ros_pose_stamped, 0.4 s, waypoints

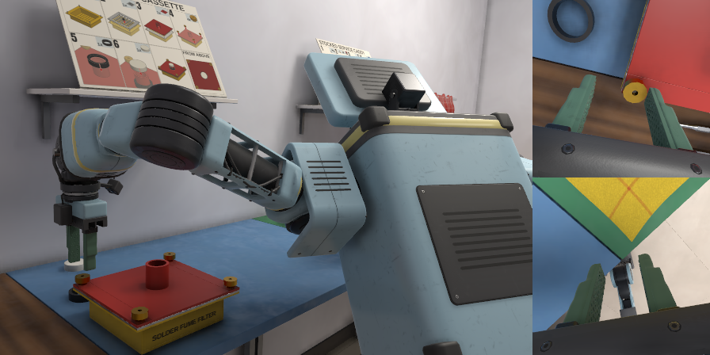R 397 -199 91, 0 -1 -100, -9 -100 1, 35. L 222 657 113, -1 1 -100, -87 -49 0, 51. Base. Camera -659 612 410, 93 -34 -15, -34 -94 4
right_pose: {position: {x: 0.3973, y: -0.1992, z: 0.0906}, orientation: {x: 0.999, y: -0.043, z: -0.002, w: 0.004}}
right_gripper: {position: 0.0355}
left_pose: {position: {x: 0.2217, y: 0.6565, z: 0.1129}, orientation: {x: -0.862, y: 0.506, z: 0.004, w: 0.001}}
left_gripper: {position: 0.0509}
base: {forward: 0.0000, left: 0.0000, turn_left: 0.000}

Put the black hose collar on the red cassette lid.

right_pose: {position: {x: 0.3974, y: -0.1992, z: 0.0904}, orientation: {x: 0.999, y: -0.043, z: -0.002, w: 0.004}}
left_pose: {position: {x: 0.2377, y: 0.6576, z: 0.1120}, orientation: {x: -0.909, y: 0.417, z: 0.001, w: 0.003}}
left_gripper: {position: 0.0570}
base: {forward: 0.0000, left: -0.0002, turn_left: 0.000}
